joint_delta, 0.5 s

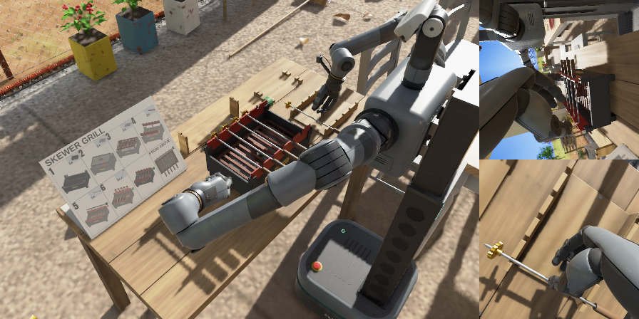R joints 45 88 -64 125 -98 59 -32, 411 -166 64, 18 72 -67, -4 -67 -74, 18, tips 17 29 124, 25 64 125, 6 64 125, -14 65 121. L joints 22 125 -75 83 8 100 -21, 359 523 262, 67 -48 -57, 56 83 -4, 34, tips 17 -22 123, 26 -72 125, 6 -72 125, -13 -40 66. Torso joints 610. Base. Camera -170 1041 1165, 43 -53 -73, -78 -62 -1

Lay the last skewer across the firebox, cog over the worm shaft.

R498490497496491500506499i500500500m500500500r500499500 L500499500499500500501501t500501500i500500500m500500499r500500500
